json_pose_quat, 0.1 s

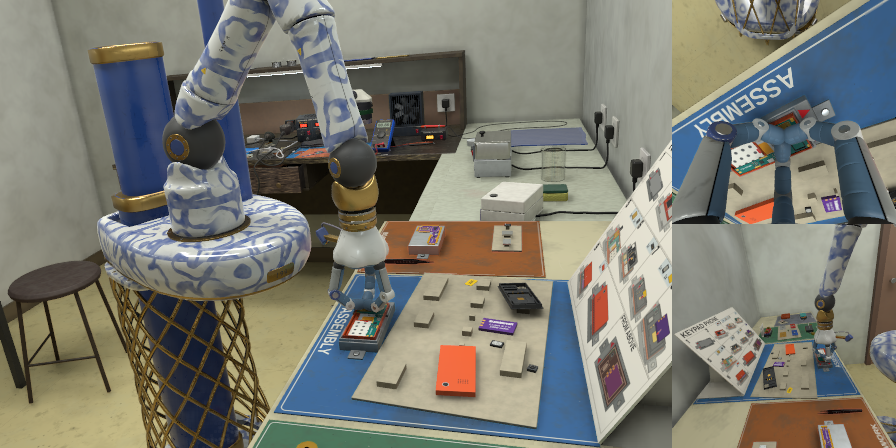R 389 89 21, 0 0 -100, 47 88 0, 0, tips 0 -7 129, 7 4 129, -7 2 129. Base. Camera 1035 -498 474, -73 61 -32, 66 74 -10
{"arm": {"position": [0.389, 0.089, 0.021], "rotation": [0.002, 0.240, 0.971, 0.001], "gripper": 0.000, "thumb": [0.000, -0.007, 0.129], "index": [0.007, 0.004, 0.129], "middle": [-0.007, 0.002, 0.129]}, "base": [0.000, 0.000, 0.000]}

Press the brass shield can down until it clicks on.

{"arm": {"position": [0.388, 0.089, 0.024], "rotation": [0.000, 0.240, 0.971, 0.000], "thumb": [0.000, -0.002, 0.127], "index": [-0.002, -0.001, 0.123], "middle": [0.003, -0.002, 0.123]}}
